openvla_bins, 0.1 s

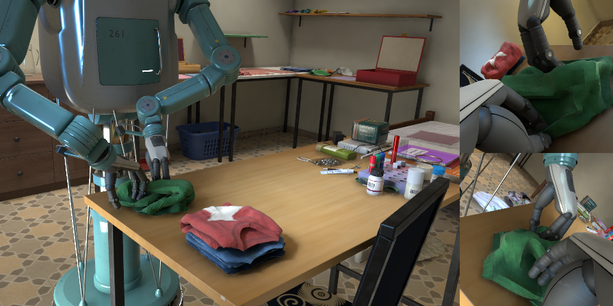R -250 113 1056, 3 93 36, 63 -30 72, 42, tips 15 19 124, 21 75 125, 4 75 125. L -195 90 1179, 1 98 19, -46 -16 87, 0, tips 18 -43 122, 22 -57 125, 5 -56 123. Base. Camera 440, 4 -96 -28

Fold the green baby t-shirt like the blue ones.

128 130 129 128 128 128 112 128 128 128 128 128 128 128 128 128 128 128 128 128 128 128 0 128 128 128 128 128 128 128 128 128 128 128 128
